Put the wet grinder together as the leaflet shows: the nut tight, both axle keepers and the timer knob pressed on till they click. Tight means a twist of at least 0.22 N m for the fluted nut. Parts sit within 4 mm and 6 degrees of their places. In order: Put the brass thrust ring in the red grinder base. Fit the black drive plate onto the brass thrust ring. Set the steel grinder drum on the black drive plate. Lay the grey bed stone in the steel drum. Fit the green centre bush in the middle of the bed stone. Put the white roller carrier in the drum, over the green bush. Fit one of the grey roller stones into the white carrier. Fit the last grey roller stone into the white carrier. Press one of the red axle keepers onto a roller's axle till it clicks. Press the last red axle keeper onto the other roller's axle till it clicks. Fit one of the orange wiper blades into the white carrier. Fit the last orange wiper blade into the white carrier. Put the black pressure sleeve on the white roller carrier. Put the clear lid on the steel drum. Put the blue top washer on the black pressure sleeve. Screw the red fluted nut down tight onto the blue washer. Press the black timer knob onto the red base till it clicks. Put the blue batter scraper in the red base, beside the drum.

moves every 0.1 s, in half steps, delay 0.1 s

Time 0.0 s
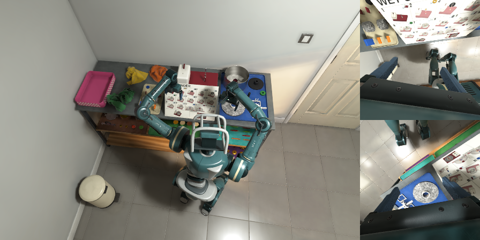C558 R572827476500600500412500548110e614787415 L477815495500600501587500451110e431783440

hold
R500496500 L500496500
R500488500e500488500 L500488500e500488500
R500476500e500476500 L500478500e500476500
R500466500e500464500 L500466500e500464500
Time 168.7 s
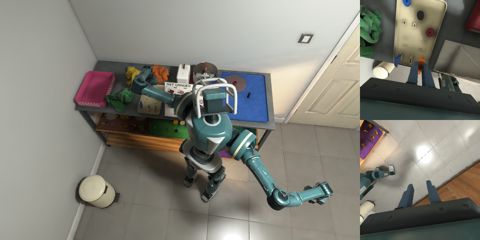C558 R681860324500600500580500440034e610786308 L432845540499600500599501486011e427758470

L560448584
L562448583
L564448581
L568448579
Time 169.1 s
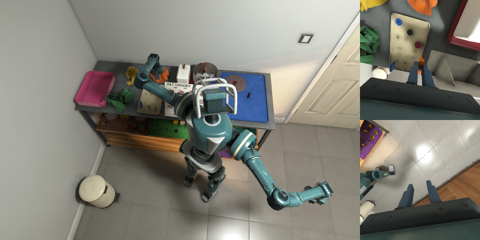C558 R681860324500600500580500440034e610786308 L445833557499600499599501486011e430760484

L577454572
L590462561
L602470546
L607478533
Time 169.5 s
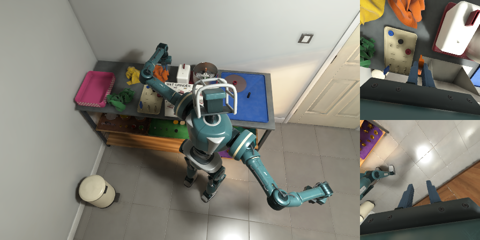C558 R681860324500600500580500440034e610786308 L462824571499600499599501486011e435767499

L593488517e527572555
L574496505500500498500e523592547
L562500500e533616548
L568500499e548608547
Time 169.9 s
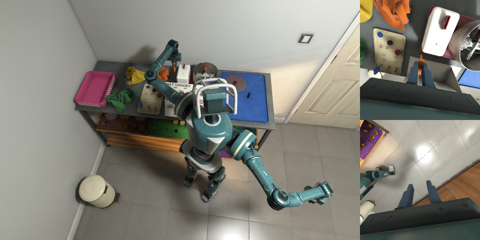C558 R681860324500600500580500440034e610786308 L481822574500600500599500486011e443789513

L581502496e552564543
L593498495e552524539
L603498494e553504537
L611500495e562500540
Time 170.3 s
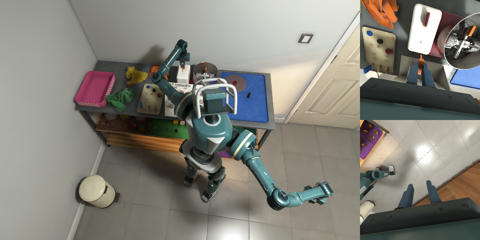C558 R681860324500600500580500441034e610786308 L497822573499600499599501486011e451798520

L615508496e565504537
L615518494e565504533
L607538493e556498526
L595558493500498500500e548502519
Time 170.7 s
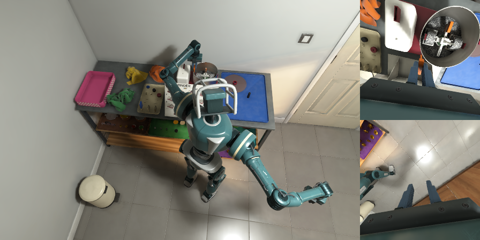C558 R681860324500600500580500440034e610786308 L523826571499600499599501486011e467798529

L583578496e543520512
L573588497
L557582498
L541564496
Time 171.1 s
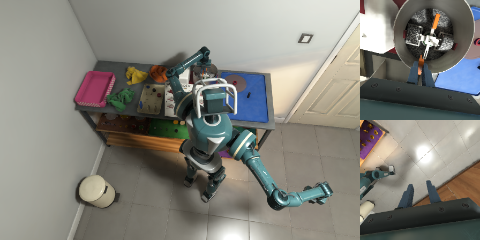C558 R681860324500600500580500440034e610786308 L537840571499600499599501487011e475801531

L522536498502500498500
L508514499
hold
hold
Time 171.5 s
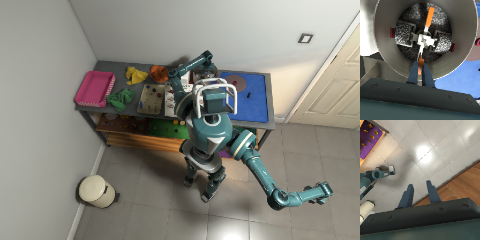C558 R681860324500600500580500440034e610786308 L541847570500600500599500487011e478805532

hold
Le498488502
Le496476504
Le494470503
Le496470504
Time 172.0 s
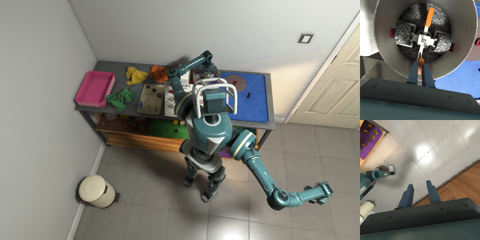C558 R681860324500600500580500440034e610786308 L541847570500600500599500487011e477801532

Le494472501
Le496474502
hold
hold
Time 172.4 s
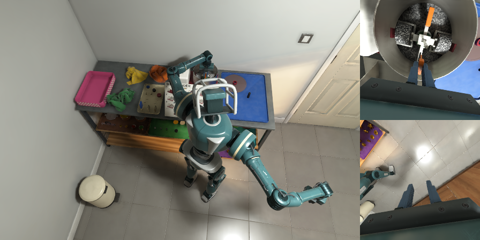C558 R681860324500600500580500440034e610786308 L541847570500600500599500487011e477797532

hold
L498510504
L495518506500500498500
L498524504
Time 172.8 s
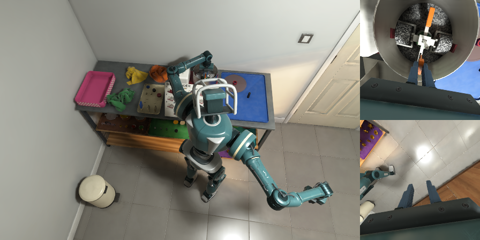C558 R681860324500600500580500440034e610786308 L541849571500600500599500487011e476797532

L498526500
L500536498
L500544500
L500540500
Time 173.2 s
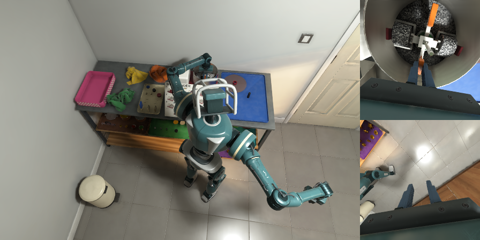C558 R681860324500600501580500440034e610786308 L540854571501600500599499487011e476799532

L500528500
L500514500
hold
hold
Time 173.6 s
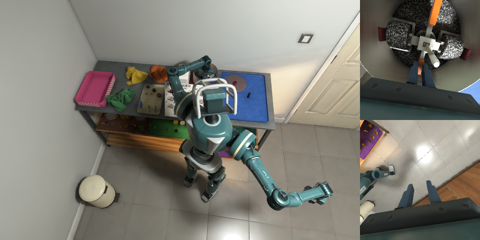C558 R681860324500600501580500440034e610786308 L541859571501600500599499487011e476801532

R500522500 L500502500500500500510
R498544500 L500498500
R498556500 L498476500
R498550500 L492448501500498500500
